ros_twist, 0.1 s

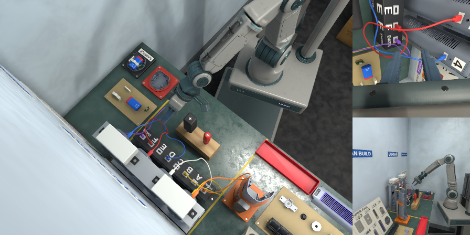R 473 -284 273, 56 -35 -75, 78 -8 62, 32. Camera 804 -52 1351, -30 -17 -94, -37 93 -5

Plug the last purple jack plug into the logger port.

twist: {linear: {x: -0.068, y: -0.036, z: -0.052}, angular: {x: 0.18, y: 0.58, z: 0.39}}
gripper: {position: 0.032}
